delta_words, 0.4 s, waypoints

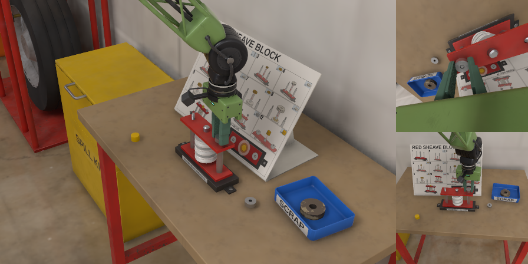R 58 733 1026, 0 100 0, -43 0 90, 25. Base. Camera 857, 0 57 82, 100 -1 0

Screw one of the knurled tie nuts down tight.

R right 0 ccw 35 open 10 B500500500
